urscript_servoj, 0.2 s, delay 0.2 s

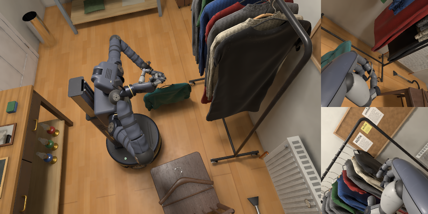R joints 130 49 -48 118 -106 90 -33, 368 -134 1356, 59 81 1, 81 -59 -3, 28, tips 16 17 107, 16 76 108, 6 44 74, -10 40 66, -22 39 60. L joints 19 88 -72 115 55 22 98, 392 270 672, 17 -95 -26, -92 -25 30, 0, tips 18 -40 104, 20 -50 106, 7 -45 65, -10 -42 58, -22 -41 53. Torso joints 493. Camera 388 -767 2151, -3 48 -88, 98 -16 -12
servoj([2.2775, 0.8584, -0.8384, 2.0658, -1.8563, 1.5785, -0.5694]) # right
rq_move(180) # right
set_thumb([0.016, 0.017, 0.107]) # right
set_index([0.016, 0.076, 0.108]) # right
set_middle([0.006, 0.044, 0.074]) # right
set_ring([-0.010, 0.040, 0.066]) # right
set_little([-0.022, 0.039, 0.060]) # right
servoj([0.3397, 1.5431, -1.2647, 2.0123, 0.9541, 0.3914, 1.7126]) # left
rq_move(255) # left
set_thumb([0.018, -0.040, 0.104]) # left
set_index([0.020, -0.050, 0.106]) # left
set_middle([0.007, -0.045, 0.065]) # left
set_ring([-0.010, -0.042, 0.058]) # left
set_little([-0.022, -0.041, 0.053]) # left
set_torso([0.493])

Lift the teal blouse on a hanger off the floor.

servoj([2.2693, 0.8673, -0.8372, 2.0840, -1.8574, 1.5753, -0.5599]) # right
set_thumb([0.016, 0.017, 0.106]) # right
set_index([0.016, 0.077, 0.108]) # right
set_middle([0.007, 0.044, 0.075]) # right
set_ring([-0.010, 0.040, 0.067]) # right
set_little([-0.021, 0.039, 0.060]) # right
servoj([0.3328, 1.5333, -1.2653, 2.0000, 0.9489, 0.3964, 1.7098]) # left
set_thumb([0.018, -0.038, 0.104]) # left
set_index([0.020, -0.051, 0.107]) # left
set_middle([0.007, -0.045, 0.061]) # left
set_ring([-0.010, -0.044, 0.055]) # left
set_little([-0.022, -0.042, 0.050]) # left
set_torso([0.536])
